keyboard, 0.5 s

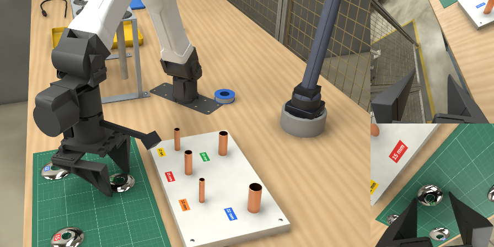R -139 536 645, 1 100 -3, -30 -3 -95, 75. L 339 449 381, -66 71 -25, 14 44 89, 75. Camera 552, -1 54 84, 100 2 0

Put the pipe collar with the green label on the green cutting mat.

R> d3 r66 w11 k10 j5
